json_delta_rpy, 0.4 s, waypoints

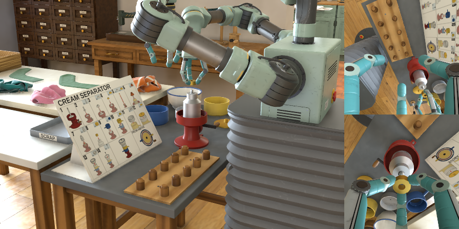R 467 -151 252, 0 0 -100, 98 21 0, 25, tips 0 -20 146, 18 10 146, -18 10 146. L 437 109 382, 0 0 -100, 98 19 0, 67, tips 0 42 146, 36 -21 146, -36 -21 147. Base. Camera -263 1374 675, 45 -84 -32, -88 -47 0

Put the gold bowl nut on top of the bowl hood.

{"right": {"position": {"x": -0.3, "y": -0.2, "z": -18.2}, "rotation": {"roll": 0.0, "pitch": 0.0, "yaw": -0.1}, "grip": 0.07, "thumb": {"thumb_x": 0.0, "thumb_y": 13.9, "thumb_z": -6.4}, "index": {"index_x": -16.2, "index_y": -9.6, "index_z": -9.0}, "middle": {"middle_x": 16.8, "middle_y": -10.1, "middle_z": -9.8}}, "left": {"position": {"x": 0.1, "y": 0.3, "z": -0.1}, "grip": 0.48, "thumb": {"thumb_x": 0.0, "thumb_y": 0.2, "thumb_z": 0.0}, "index": {"index_x": 0.3, "index_y": 0.3, "index_z": 0.0}, "middle": {"middle_x": -0.4, "middle_y": -0.6, "middle_z": 0.0}}, "base": {"forward": 0.0, "left": -0.1, "turn_left": 0.0}}
